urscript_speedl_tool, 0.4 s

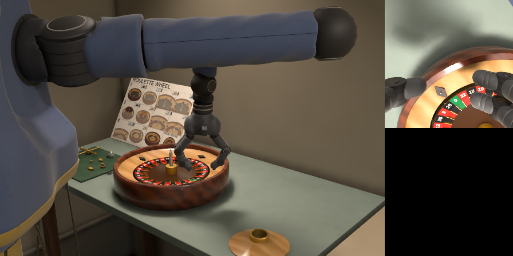R 13 584 1398, -4 100 0, -100 -4 0, 55, tips 0 -39 164, 15 38 166, -15 38 165. Base. Camera 716, -1 31 95, 100 3 0

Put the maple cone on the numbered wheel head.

speedl(in_tool([0.212, -0.139, 0.048, 0.06, 0.00, 0.00]), a=5)
rq_move(163)
set_thumb([0.000, 0.000, 0.000])
set_index([0.000, 0.000, 0.000])
set_middle([0.000, 0.000, 0.000])
set_base([0.000, 0.000, 0.000])
